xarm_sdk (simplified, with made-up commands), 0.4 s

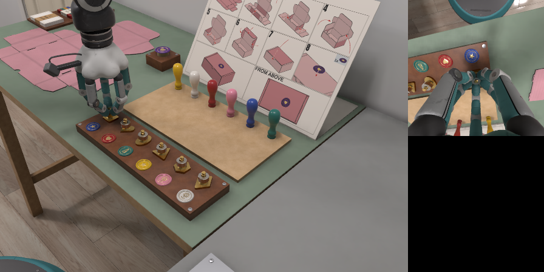R 461 -30 51, 0 0 -100, 79 61 0, 15, tips 0 -15 146, 15 -5 147, 9 13 146, -10 13 147, -15 -5 147. Camera 248 -753 527, 43 67 -61, 85 -53 1
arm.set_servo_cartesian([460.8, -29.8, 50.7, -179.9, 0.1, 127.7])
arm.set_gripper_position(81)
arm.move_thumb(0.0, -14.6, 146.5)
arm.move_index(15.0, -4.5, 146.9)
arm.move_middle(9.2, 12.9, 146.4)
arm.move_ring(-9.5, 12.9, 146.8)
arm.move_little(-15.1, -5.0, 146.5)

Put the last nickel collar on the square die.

arm.set_servo_cartesian([460.9, -30.1, 44.9, -180.0, 0.1, 127.7])
arm.set_gripper_position(100)
arm.move_thumb(0.0, -16.5, 146.6)
arm.move_index(16.8, -4.8, 147.2)
arm.move_middle(10.3, 14.7, 146.7)
arm.move_ring(-11.0, 14.2, 147.0)
arm.move_little(-16.0, -4.9, 146.2)
